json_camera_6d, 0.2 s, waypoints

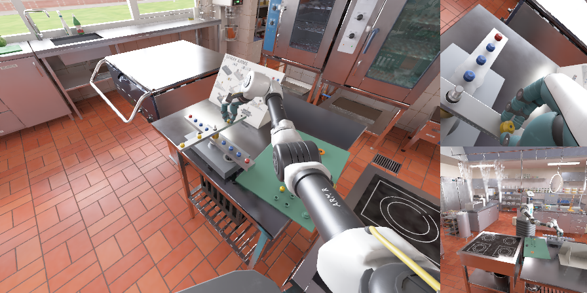R 41 -119 801, -1 73 68, -64 -53 56, 9, tips 14 34 124, 25 58 125, 6 58 125, -10 43 55, -22 42 51. Base. Head -17 44. Camera 622, 0 -72 -69
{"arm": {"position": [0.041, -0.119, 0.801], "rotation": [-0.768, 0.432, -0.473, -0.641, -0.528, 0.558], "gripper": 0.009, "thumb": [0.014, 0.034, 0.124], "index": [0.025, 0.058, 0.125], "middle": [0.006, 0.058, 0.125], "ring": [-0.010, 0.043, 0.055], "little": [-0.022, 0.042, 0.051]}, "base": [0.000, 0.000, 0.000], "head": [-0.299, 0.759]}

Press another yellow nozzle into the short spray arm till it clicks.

{"arm": {"position": [0.041, -0.119, 0.800], "rotation": [-0.767, 0.436, -0.471, -0.641, -0.529, 0.556], "gripper": 0.013, "thumb": [0.014, 0.031, 0.124], "index": [0.025, 0.062, 0.125], "middle": [0.006, 0.061, 0.125], "ring": [-0.010, 0.043, 0.055], "little": [-0.022, 0.042, 0.051]}, "base": [0.000, 0.000, -0.001], "head": [-0.298, 0.758]}
